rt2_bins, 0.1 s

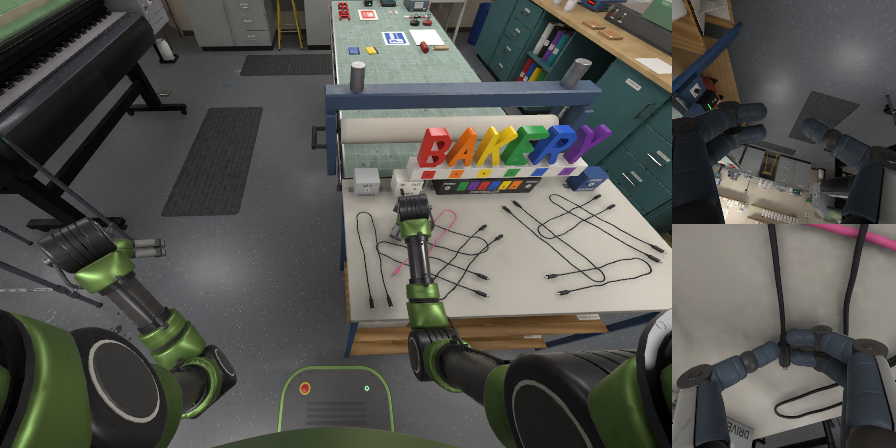R 595 -217 0, 5 8 -100, -89 46 0, 7, tips 0 -12 128, 12 10 130, -12 12 131. L 425 483 164, 48 -11 -87, -11 98 -19, 31, tips 0 25 130, 12 -24 131, -12 -24 131. Base. Head 0 55. Camera 103 1 750, 57 0 -82, 0 -100 0

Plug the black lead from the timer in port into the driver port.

0 128 127 128 127 128 128 255 128 134 122 128 123 125 128 123 124 128 128 128 128 128 128 191 128 128 128 128 128 128 128 128 128 128 128 128 128 128
